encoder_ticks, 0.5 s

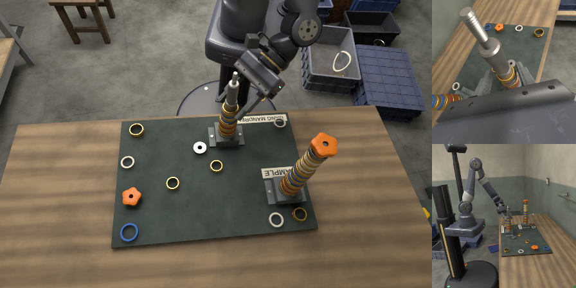R joints -28 26 122 -81 47 -43, 439 20 162, 57 -52 -64, -67 -74 0, 54. Torso joints 510. Base. Camera 820 31 674, -47 -5 -88, -18 98 4
1727,2343,3438,1125,2586,1563,54,510,0,0,2048

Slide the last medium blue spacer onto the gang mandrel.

1686,2330,3434,1171,2610,1546,54,510,0,0,2048
